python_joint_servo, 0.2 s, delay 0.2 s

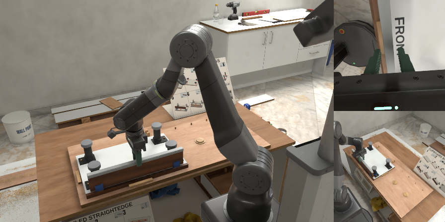R joints -47 35 96 0 49 137, 410 279 944, 0 0 -100, 100 0 0, 34. Torso joints 479. Base. Camera -508 520 1671, 81 -33 -48, -39 -92 -3
arm.servo_j([-0.817, 0.603, 1.682, 0.003, 0.857, 2.388])
arm.gripper.move(0.034)
torso.move(0.479)
base.move(0.000, 0.000, 0.000)

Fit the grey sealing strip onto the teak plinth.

arm.servo_j([-0.817, 0.535, 1.658, 0.002, 0.942, 2.388])
arm.gripper.move(0.074)
